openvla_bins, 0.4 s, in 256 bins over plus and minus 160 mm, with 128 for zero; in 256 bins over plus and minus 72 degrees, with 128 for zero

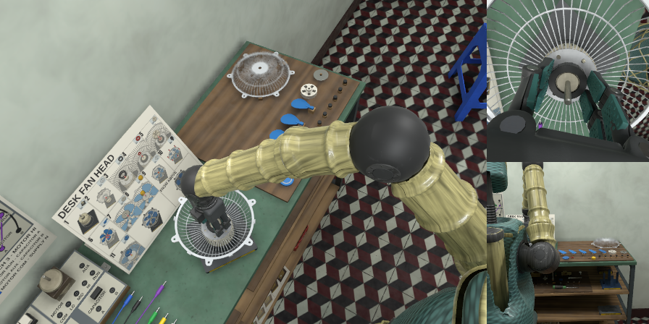R -81 168 1165, 11 51 85, 73 54 -42, 50. Base. Camera 1201, -11 -51 -85

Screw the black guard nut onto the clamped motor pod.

128 128 128 128 128 128 140 128 128 128
